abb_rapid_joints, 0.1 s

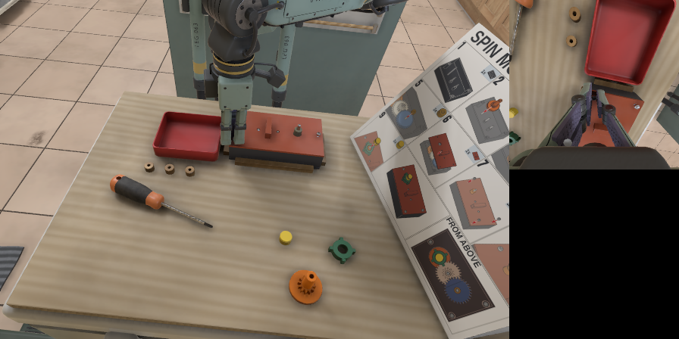R joints -76 115 71 119 59 93 -154, 598 61 82, 0 0 -100, -96 -28 0, 7. Torso joints 562. Base. Camera 1032 135 516, -63 -3 -78, -14 99 7
MoveAbsJ [-76.3,114.7,71.3,119.0,59.4,93.1,-154.1], vmax, fine, tool0;
g_MoveTo 7.4;
Set_torso [562.0];
Set_base [0.0,0.0,0.0];

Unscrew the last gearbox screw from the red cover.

g_MoveTo 22.8;
